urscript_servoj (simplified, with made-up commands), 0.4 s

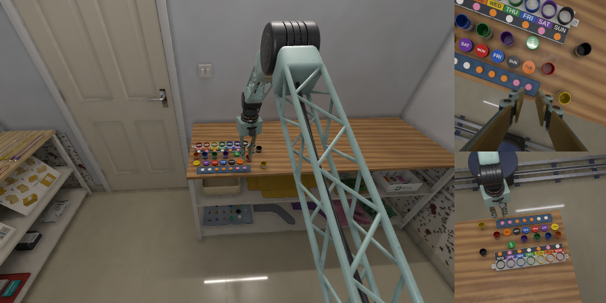R joints -2 59 76 0 45 -10, 974 33 114, 0 0 -100, 20 -98 0, 29. Torso joints 208. Camera 65 204 870, 78 -5 -62, -6 -100 0
servoj([-0.0340, 1.0288, 1.3277, 0.0033, 0.7839, -0.1693])
rq_move(213)
set_torso([0.208])

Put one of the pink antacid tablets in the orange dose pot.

servoj([-0.0375, 1.0603, 1.3595, 0.0111, 0.6881, -0.1723])
